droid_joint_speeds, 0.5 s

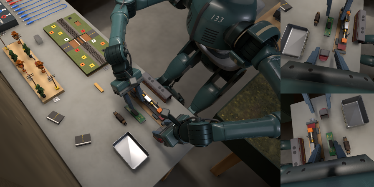R joints 91 2 -84 60 -72 74 -45, 516 123 69, -10 49 -87, 98 19 0, 42. L joints 112 64 -115 94 -51 64 -60, 492 262 64, 11 -56 -82, -98 -19 0, 50. Torso joints 297. Camera 745 473 789, -31 -44 -84, -85 53 4

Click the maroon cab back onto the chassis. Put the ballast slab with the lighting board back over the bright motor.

[-0.09, -0.09, -0.04, -0.15, -0.04, -0.06, -0.09, 0.62, -0.03, 0.00, 0.01, -0.06, 0.03, 0.01, -0.06, 0.55, 0.000]
